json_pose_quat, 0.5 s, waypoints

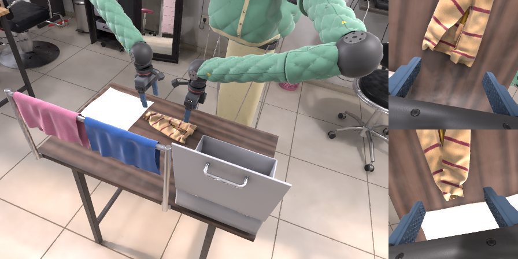R 625 -89 888, -5 17 -98, 97 25 0, 85. L 578 95 887, 3 -8 -100, -95 -30 0, 89. Camera 1330 587 1653, -62 -38 -69, -60 80 10
{"right": {"position": [0.625, -0.089, 0.888], "rotation": [0.070, -0.611, -0.787, -0.053], "gripper": 0.085}, "left": {"position": [0.578, 0.095, 0.887], "rotation": [0.025, 0.807, -0.589, 0.035], "gripper": 0.089}}

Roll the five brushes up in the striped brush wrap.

{"left": {"position": [0.589, 0.090, 0.886], "rotation": [0.021, 0.863, -0.504, 0.028], "gripper": 0.032}}
